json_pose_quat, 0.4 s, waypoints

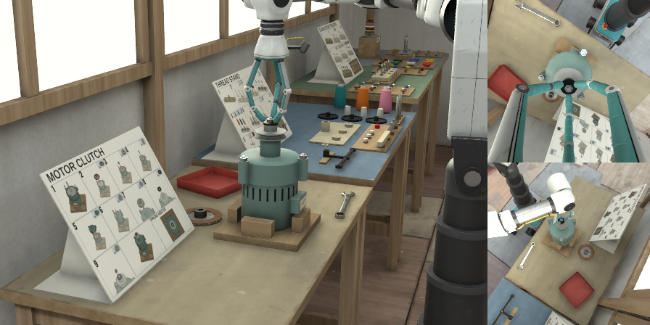R 480 -196 301, 0 0 -100, 7 100 0, 26, tips 0 -20 200, 17 10 200, -17 10 200. Base. Camera 59 1417 696, 28 -91 -29, -96 -29 1
{"arm": {"position": [0.480, -0.196, 0.301], "rotation": [0.001, -0.034, -0.999, 0.000], "gripper": 0.026, "thumb": [0.000, -0.020, 0.200], "index": [0.017, 0.010, 0.200], "middle": [-0.017, 0.010, 0.200]}, "base": [0.000, 0.000, 0.000]}

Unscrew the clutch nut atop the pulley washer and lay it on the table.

{"arm": {"gripper": 0.014, "thumb": [0.000, -0.014, 0.200], "index": [0.012, 0.007, 0.200], "middle": [-0.012, 0.007, 0.200]}}
